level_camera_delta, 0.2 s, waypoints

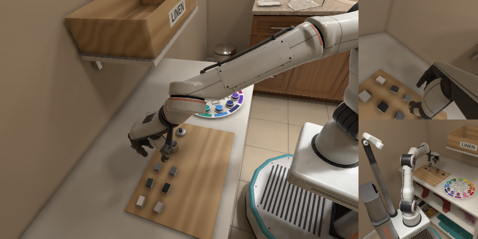R -148 550 368, 0 100 0, -94 0 34, 31, tips 21 30 177, 22 103 178, 9 61 105, -14 57 94, -30 55 85. Camera 1438, -8 72 69, 99 11 0

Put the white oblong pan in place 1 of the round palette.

R483502451499501501501t500499500i500499500m500501500r500500500l500500500
